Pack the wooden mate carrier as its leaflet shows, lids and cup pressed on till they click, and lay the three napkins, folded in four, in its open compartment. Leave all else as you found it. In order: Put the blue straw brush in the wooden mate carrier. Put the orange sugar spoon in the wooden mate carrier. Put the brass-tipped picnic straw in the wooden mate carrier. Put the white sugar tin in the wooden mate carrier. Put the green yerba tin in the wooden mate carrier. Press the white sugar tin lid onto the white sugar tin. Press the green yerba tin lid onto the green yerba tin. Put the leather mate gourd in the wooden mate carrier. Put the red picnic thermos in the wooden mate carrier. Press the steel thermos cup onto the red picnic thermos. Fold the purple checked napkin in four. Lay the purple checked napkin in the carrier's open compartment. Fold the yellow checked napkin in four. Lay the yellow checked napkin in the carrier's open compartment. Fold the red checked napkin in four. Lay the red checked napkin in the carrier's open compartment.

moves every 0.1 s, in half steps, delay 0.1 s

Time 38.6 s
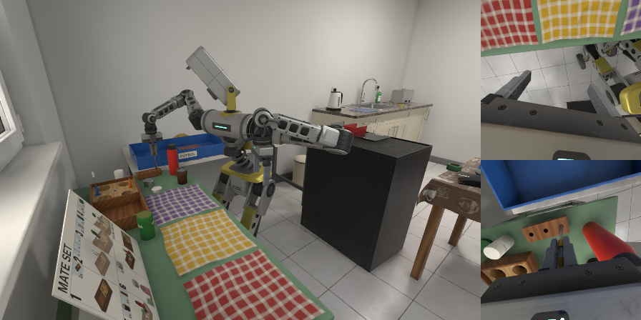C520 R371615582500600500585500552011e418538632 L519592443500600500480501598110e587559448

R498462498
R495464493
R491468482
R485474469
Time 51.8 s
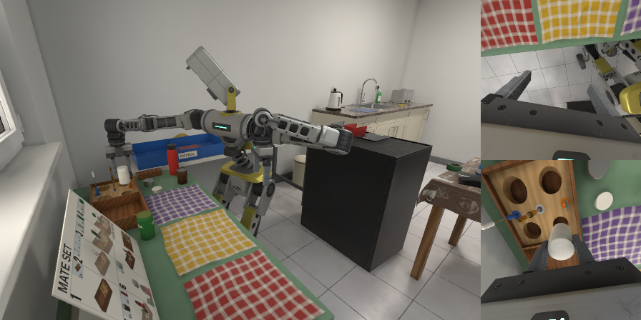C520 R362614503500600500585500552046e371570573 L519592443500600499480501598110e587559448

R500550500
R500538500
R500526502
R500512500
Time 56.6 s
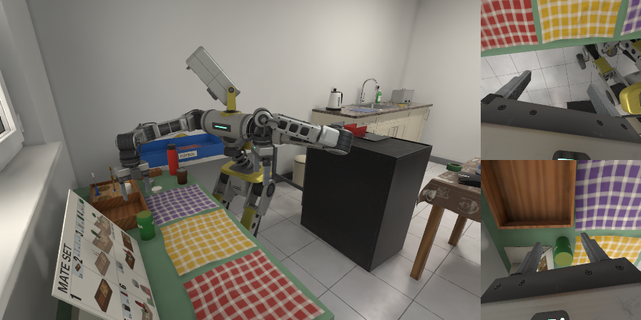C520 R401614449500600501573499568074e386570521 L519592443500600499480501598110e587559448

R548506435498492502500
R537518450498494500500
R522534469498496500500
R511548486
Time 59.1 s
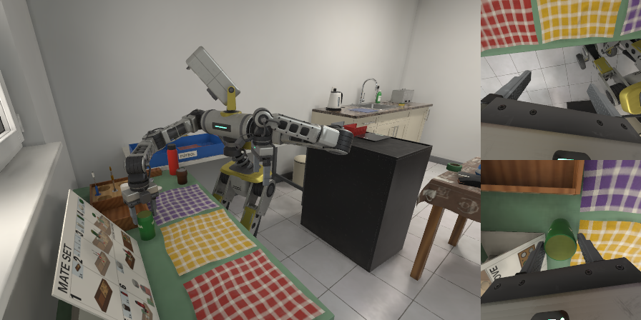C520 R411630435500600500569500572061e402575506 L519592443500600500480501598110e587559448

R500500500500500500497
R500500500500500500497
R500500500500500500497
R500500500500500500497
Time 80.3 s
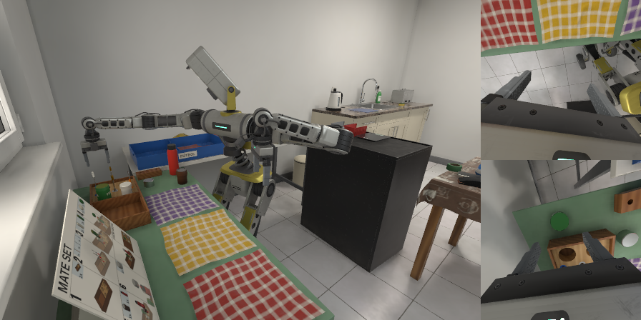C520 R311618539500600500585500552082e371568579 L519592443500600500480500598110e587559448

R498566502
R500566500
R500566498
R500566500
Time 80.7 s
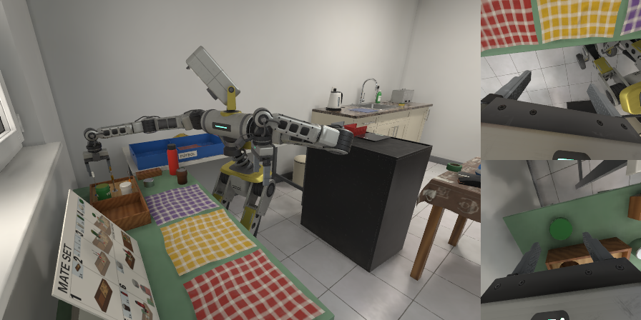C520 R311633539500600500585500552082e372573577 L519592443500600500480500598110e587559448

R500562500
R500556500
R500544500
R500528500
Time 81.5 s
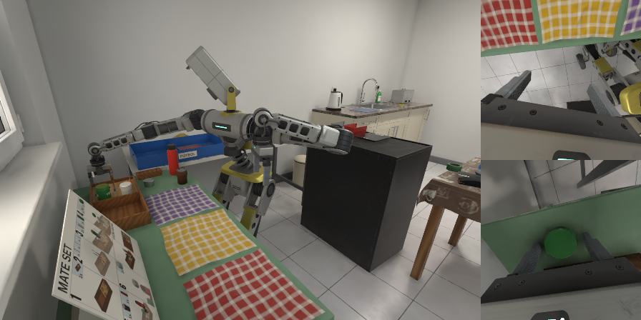C520 R311649539500600500585500552082e372579574 L519592443500600500480501598110e587559448

R500498500500500500460
R500500500500500500460
R500500500500500500460
R500500500500500500490
R500500500500500500490
R500500500500500500490
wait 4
R500490500500500500513
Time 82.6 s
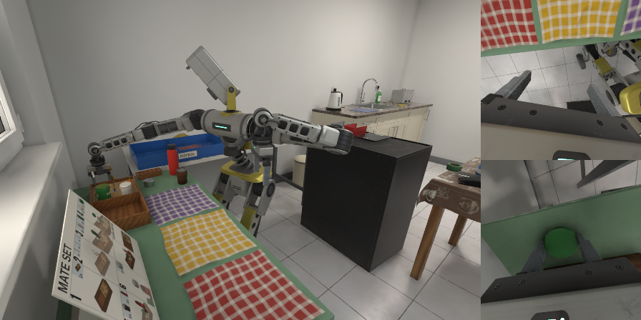C520 R311649539500600500585500552060e372579574 L519592443500600500480501598110e587559448

R500476500500500500490
R500458500500500500490
R500444498500500500460
R500428500500500500468
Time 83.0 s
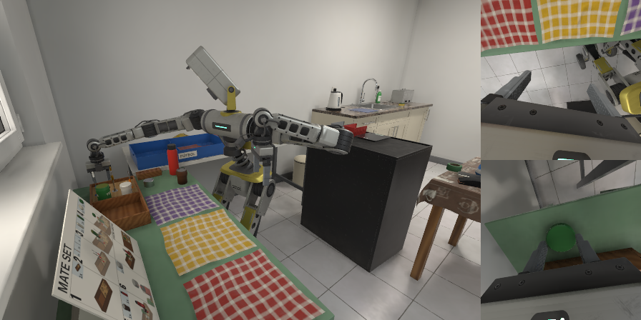C520 R311642539500600500585500552056e372577576 L519592443500600500480501598110e587559448

R500418498500500500460
R505414493500500500476
R511414486
R516418476e496468499
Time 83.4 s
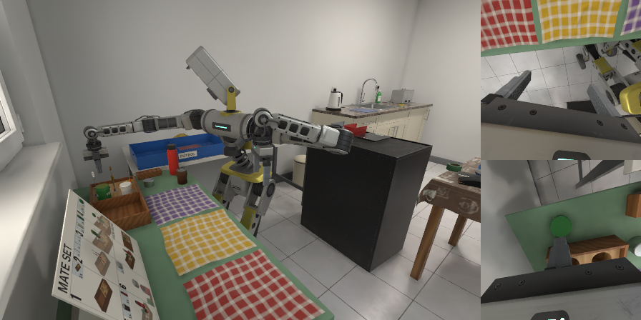C520 R312624538500600500585500552000e372571579 L519592443500600500480501598110e587559448

R522422467
R525426460
R528428456
R533436449
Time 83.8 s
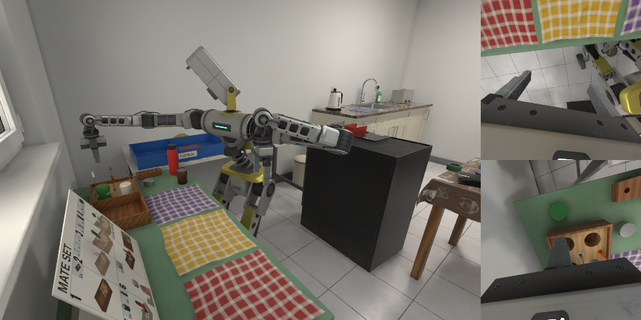C520 R317607531500600500585500552000e371565578 L519592443500600500480501598110e587559448

R538448442
R542468434
R545486429
R545496425
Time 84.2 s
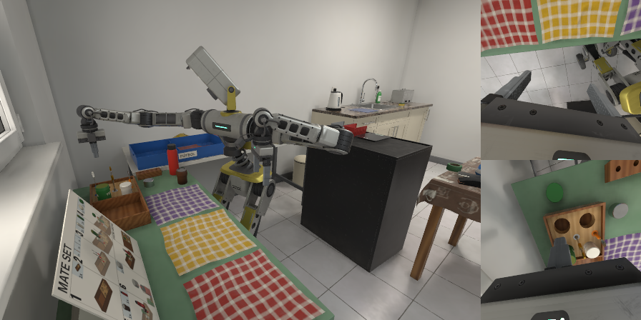C520 R326597516499600500585500552000e370562570 L519592443500600499480501598110e587559448

R546500423
R546500423
R545502425
R540510434
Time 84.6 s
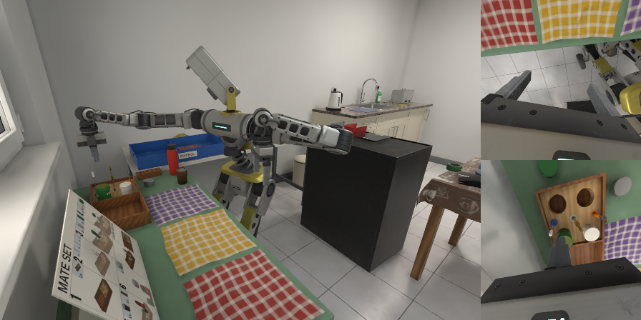C520 R335597501500600501585500552000e370562562 L519592443500600499480501598110e587559448

R534522445
R523538463
R512548480
R503554492
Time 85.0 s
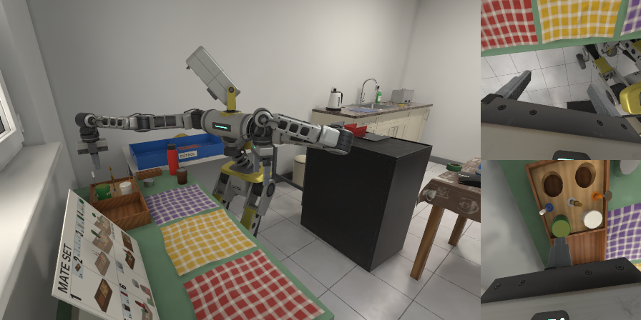C520 R341603490500600501585500552000e371564554 L519592442500600500480500598110e587559448

R502556498
R500554500
R500550500
R500540502
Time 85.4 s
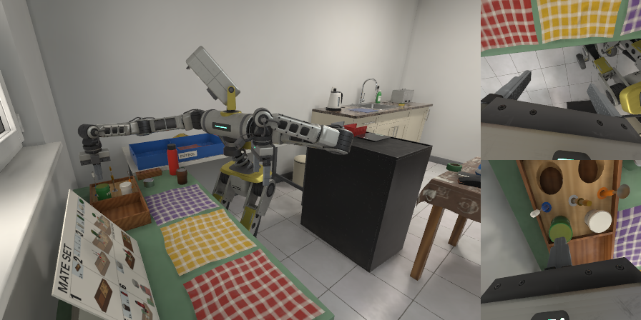C520 R341615490500600500585500552000e371569554 L519592443500600500480501598110e587559448

R500528502
R500514500
hold
hold
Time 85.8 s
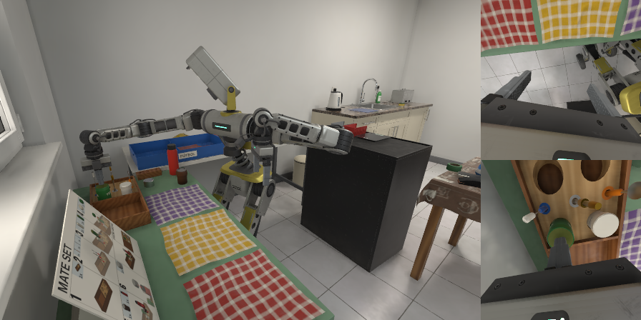C520 R341620490500600500585500552000e372572555 L519592443500600500480501598110e587559448

hold
R500488500500500500510
R500476500500500500509
R500460500
R498448502500500500509
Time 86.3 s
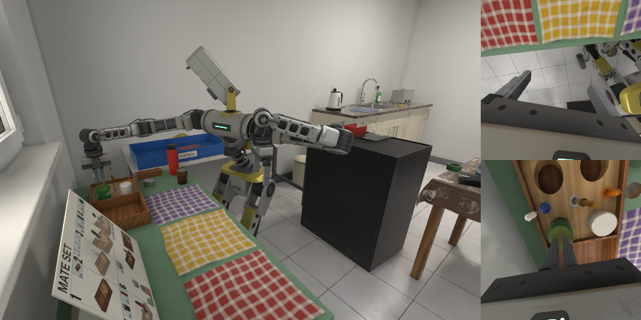C520 R342617490500600500585500552008e371570555 L519592443500600500480501598110e587559448

R498432502
R494426509500500500520
R480436531
R466456555500500500515
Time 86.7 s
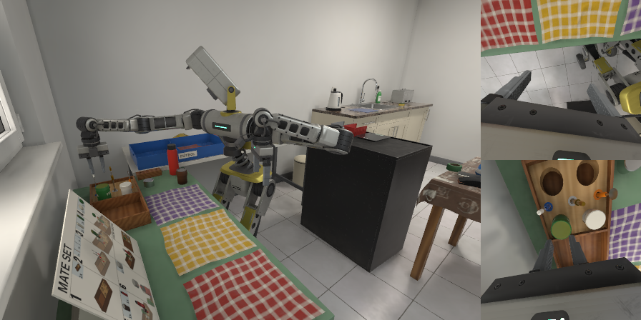C520 R340602491500600500585500552033e371564556 L519592442500600500480500598110e587559448

R457478572
R452492579500500500515
R449500583
R449502583500500500515
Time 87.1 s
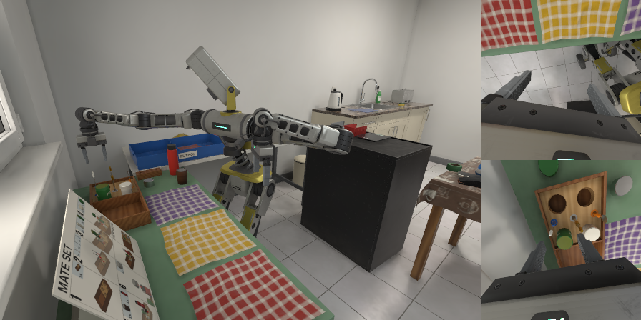C520 R331598507500600500585500552063e370562566 L519592443500600500480500598110e587559448

R449504583
R452510581500500500504
R453528575
R456546568
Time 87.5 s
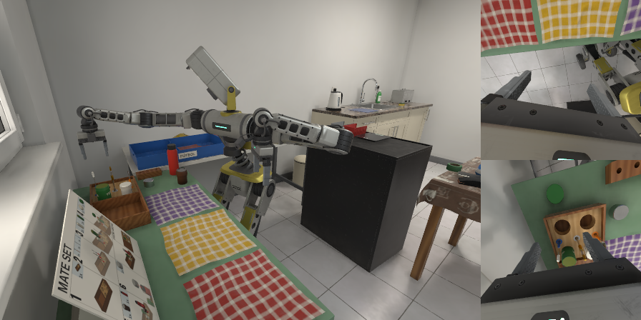C520 R322599523500600500585500552082e370562573 L519592443500600500480500598110e587559448

R462560558
R468566547
R476566532
R486564522
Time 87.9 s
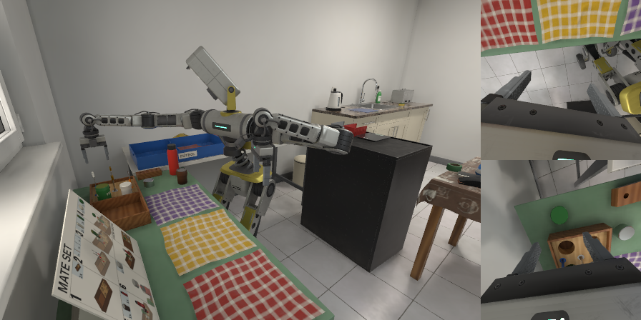C520 R313611536500600500585500552082e371566578 L519592443500600500480501598110e587559448

R494562513
R497564506
R498564500
R500564500
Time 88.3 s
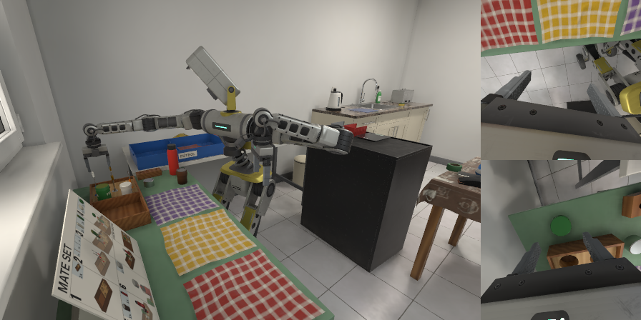C520 R311627539500600500585500552082e372571578 L519592443500600499480501598110e587559448

R500564500
R500564500
R500560498
R500552500
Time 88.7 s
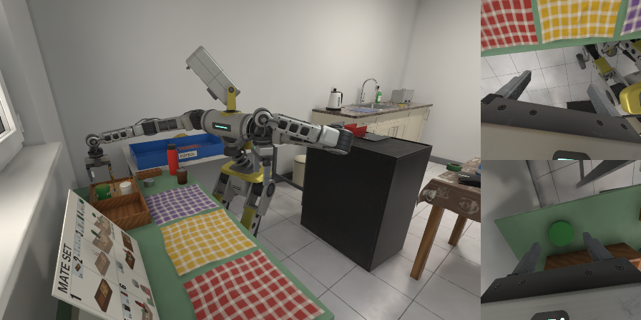C520 R311641539500600500585500552082e372576576 L519592443500600500480500598110e587559448

R500540500
R500526500
R500512498
hold
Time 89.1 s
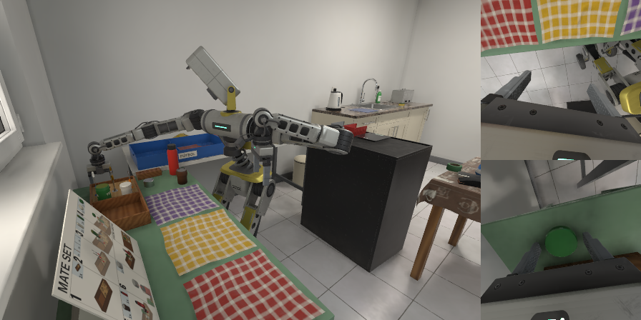C520 R311648539500600500585500552082e372579574 L519592443500600499480501598110e587559448

hold
R500500502500500500460
R500500502500500500460
R500500500500500500460
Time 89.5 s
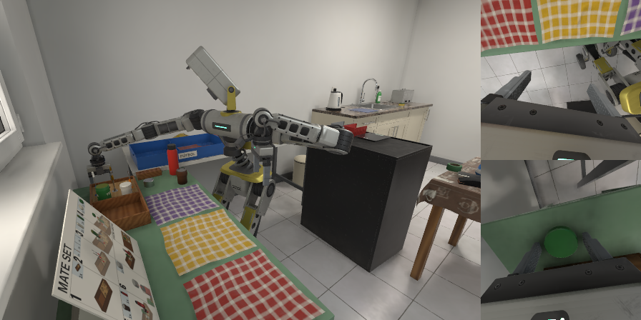C520 R311649539500600500585500552065e372579574 L519592443500600500480500598110e587559448

R500500500500500500490
R500500500500500500490
R500500500500500500490
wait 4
R500488500
R500476500
R500458500
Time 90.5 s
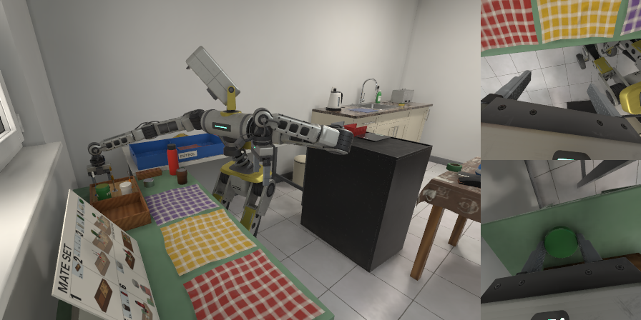C520 R311648539500600500585500552060e372578575 L519592443500600500480500598110e587559448

R500444500
R500428500
R500418498
R503412492e497464508
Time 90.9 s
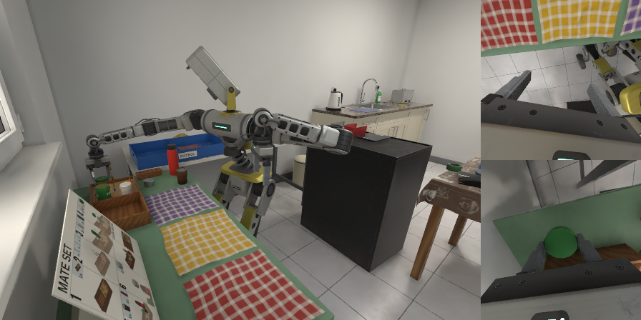C520 R311634539500600500585500552060e372572578 L519592443500600500480501598110e587559448

R509414485e494462501
R517418474e496470497
R524422466
R527426460
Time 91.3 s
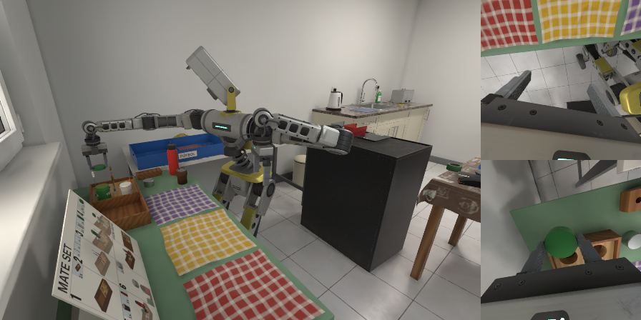C520 R314615535500600500585500552060e371566578 L519592443500600500480501598110e587559448

R527428458
R533436451
R538448442
R542468434
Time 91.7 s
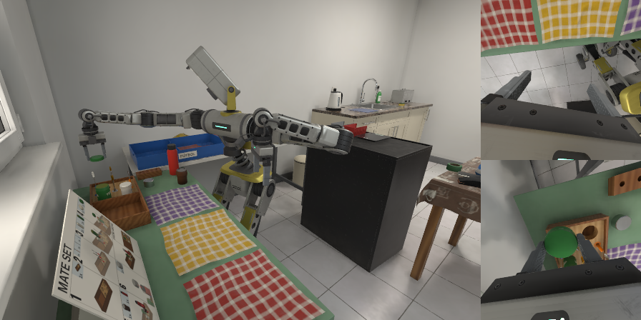C520 R320601525500600500585500552060e370562574 L519592443500600499480501598110e587559448

R543486426
R546496423
R546500423
R547500425
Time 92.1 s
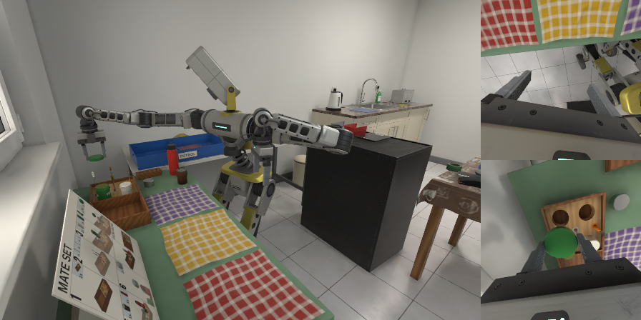C520 R330597509500600500585500552060e370562565 L519592443500600500480501598110e587559448

R545502427
R540510434
R534522445
R523538463
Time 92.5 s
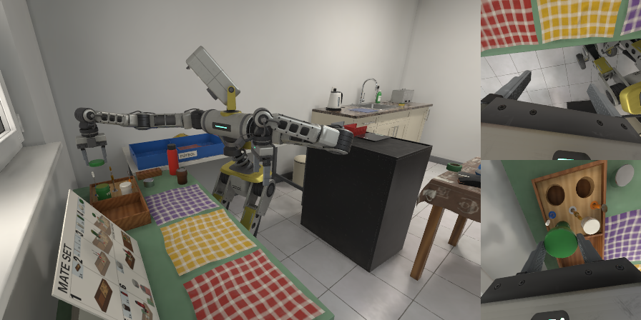C520 R339599494500600500585500552060e371563555 L519592442500600500480501598110e587559448

R512548480
R503552492
R502554498
R500554500
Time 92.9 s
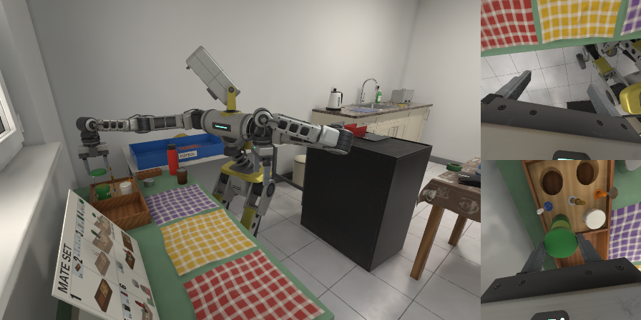C520 R341609490500600500585500552060e371567555 L519592443500600499480501598110e587559448

R500552500
R500542500
R500528502
R498512502
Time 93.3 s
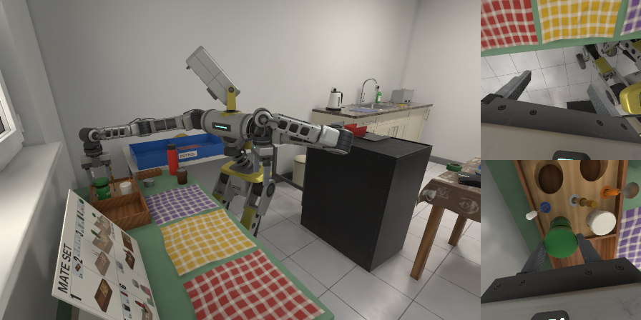C520 R341619490500600500585500552060e371571555 L519592443500600500480500598110e587559448

hold
hold
hold
R502504500
R502510500
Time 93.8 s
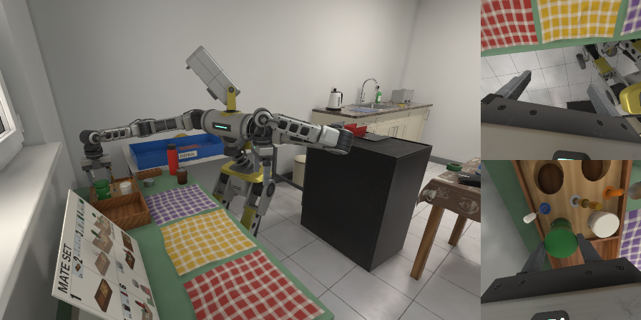C520 R341620490500600500585500552060e371571555 L519592443500600500480501598110e587559448

R500512500
R500510500
R500510500
R500512500
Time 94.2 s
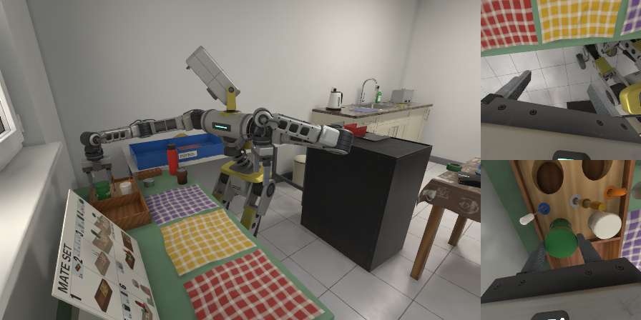C520 R341623490500600500585500552060e372572555 L519592443500600500480500598110e587559448

R500512500
R500510500
R500512500
R500516500
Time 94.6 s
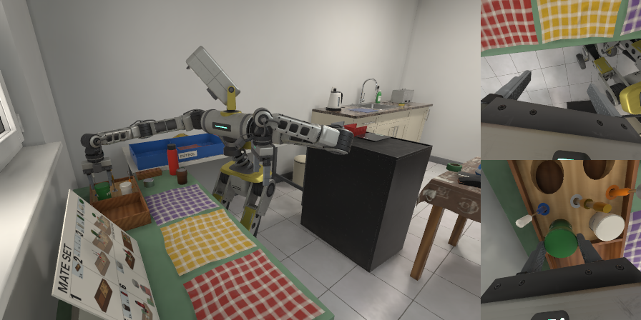C520 R341624490500600500585501552060e372573555 L519592443500600499480501598110e587559448

R500520500
R500524500
R500530500
R502534502
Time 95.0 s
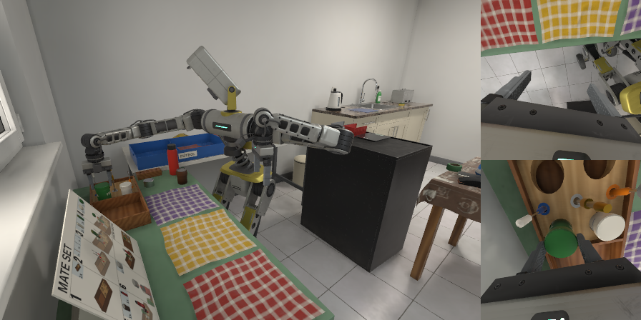C520 R341624490499600499585501552060e372573555 L519592443500600499480501598110e587559448

hold
R502532500502500498500
hold
hold
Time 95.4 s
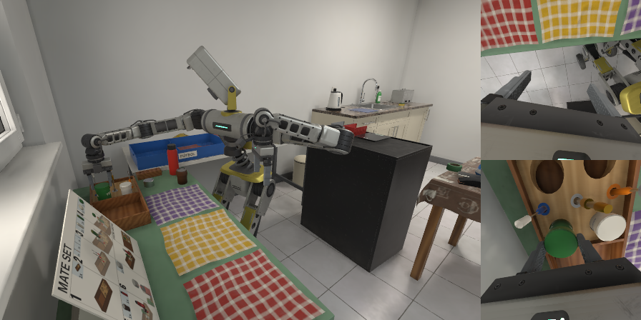C520 R341625490499600499586501552060e372573555 L519592443500600499480501598110e587559448

R502526502
R502520502
R502514500
R502508500
R502502500
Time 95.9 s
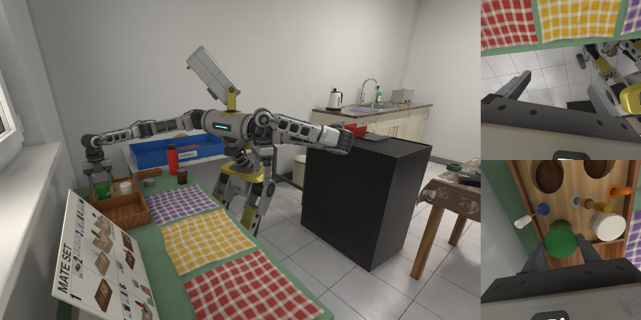C520 R341624490499600499585501552060e372573556 L519592443500600499480501598110e587559448

R502498502
R502492502
R500488500
hold
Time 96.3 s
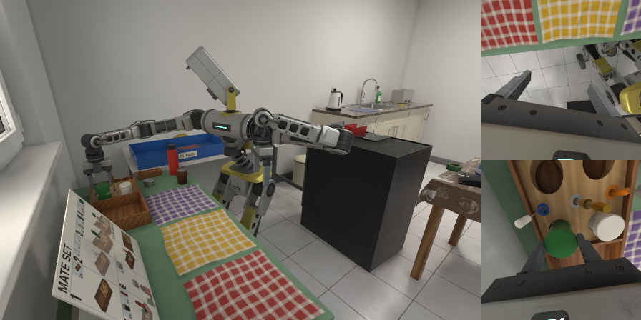C520 R341624490500600500585500552060e372573556 L519592443500600500480501598110e587559448

R500496500
R500498500
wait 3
R500502500
R500506500
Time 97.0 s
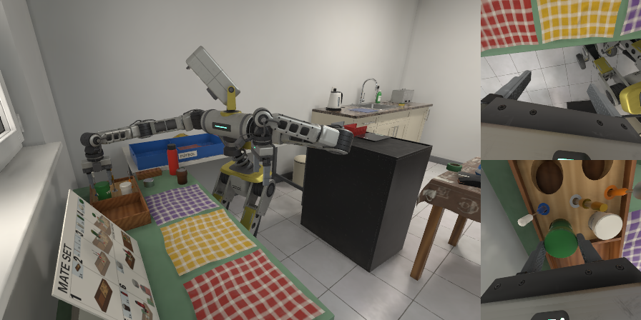C520 R341623490500600500585500552060e372573555 L519592443500600500480501598110e587559448

R500508500
R500506500500500500522
R500504500
hold
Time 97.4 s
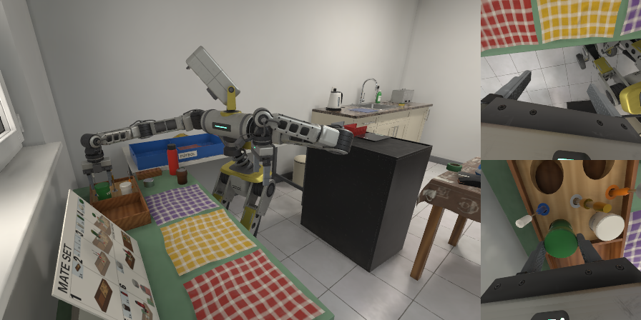C520 R341624490500600500585500552082e372573555 L519592443500600500480500598110e587559448

hold
hold
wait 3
R500496500 L500496500
R500482500e500478500 L500482500e500482500
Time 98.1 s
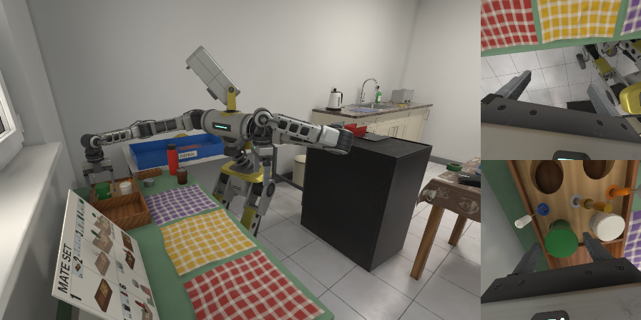C520 R341624490500600500585500552082e372573555 L519591443500600500480500598110e587559448

R500464500e500460500 L500466500e500464500
R500456500e500454500 L500458500e500456500
R500460502e500460500 L500460500e500458500
R500470500e500468500 L500470500e502466500
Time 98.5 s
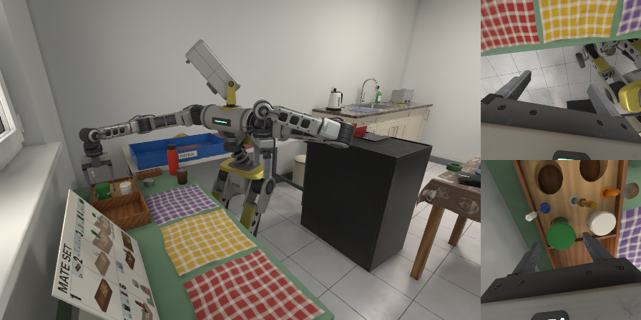C520 R341616490500600500585500552082e372564556 L519583442500600500480500598110e587551448

R500486500 L500486500
hold
R500500500 L500498500
R500494500 L500494500
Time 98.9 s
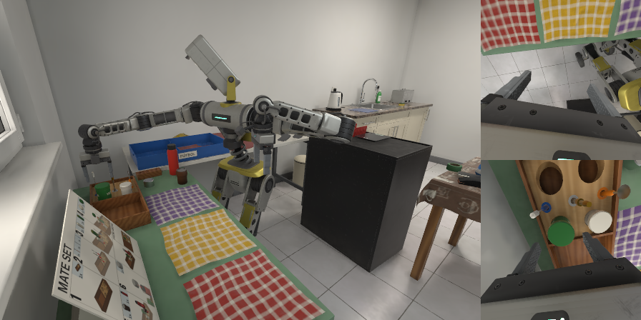C520 R341614490500600500585500552082e372562555 L519581443500600500480500598110e587549448

R500492500e500492500 L500494500e500492500
R500492500e500490500 L500492500e500488500
R500494500e500490500 L500492500e500490500
R500492500e500492498 L500492500e500492500
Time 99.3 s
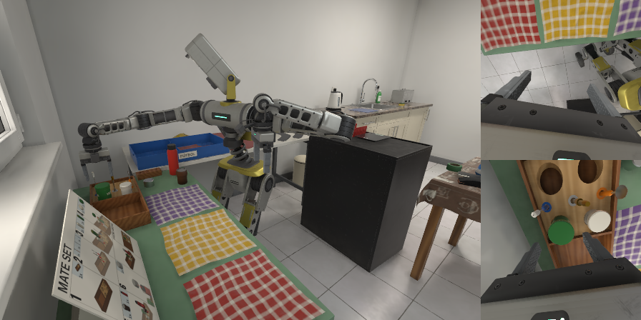C520 R341612490500600500585500552082e372561556 L519580443500600500480501598110e587547448

R498490500e500492500 L500492500e500490500
R500490500e500490500 L500492500e500490500
R500492500e500490500 L500492500e500490500
R500492500e500492500 L500490500e500492500
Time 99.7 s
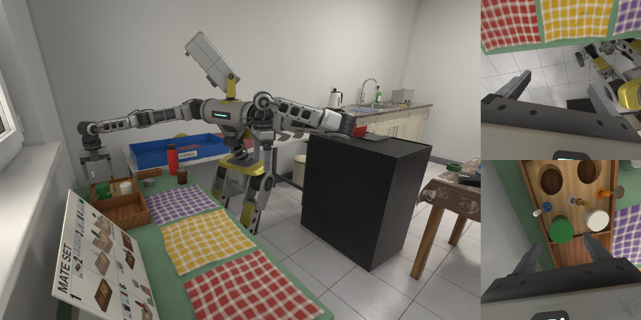C520 R341610490500600500585500552082e372558555 L519578443500600500480500598110e587545448

R500492500e500492500 L500492500e500492500
R500492500 L500492500e500494500
R500494500 L500494500e500494500
R500496500 L500496500
